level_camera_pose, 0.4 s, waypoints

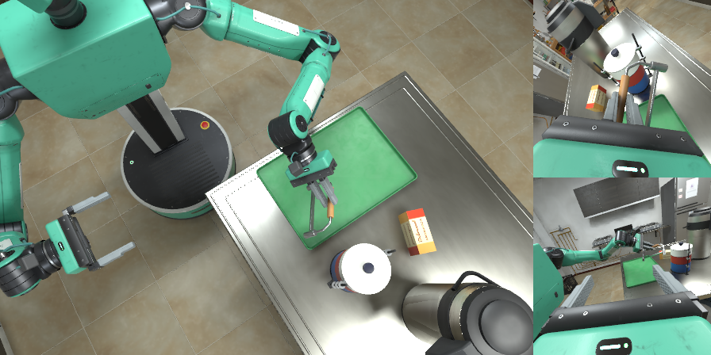R -319 742 125, 86 7 50, 50 8 -86, 110. L 152 861 197, 51 51 -69, -78 61 -13, 15. Base. Camera 1085, 0 96 29, 100 0 0
R420686281586507550550508414110 L538715299551551431422561487015 B500500500

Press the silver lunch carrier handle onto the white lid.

L547702284545528415446584499000
